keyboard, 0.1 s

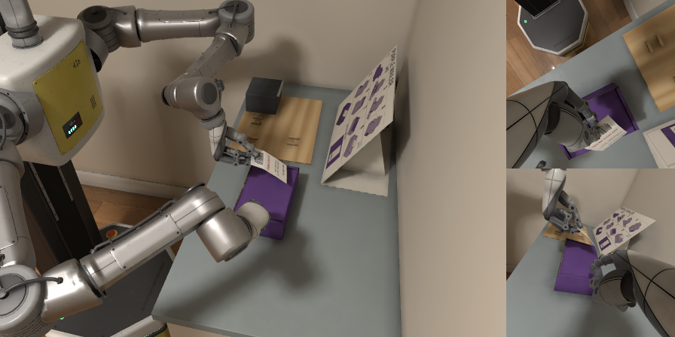R -27 776 624, -11 96 27, 58 -15 80, 0, tips 27 85 102, 31 119 131, 6 44 69, -11 40 64. L -5 734 844, 87 49 -9, 49 -87 -4, 0, tips 17 -43 134, 25 -56 135, 7 -55 135, -11 -46 60. Base. Camera 1689, 0 68 74, 100 1 0

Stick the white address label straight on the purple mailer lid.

L> a1 s7 e2
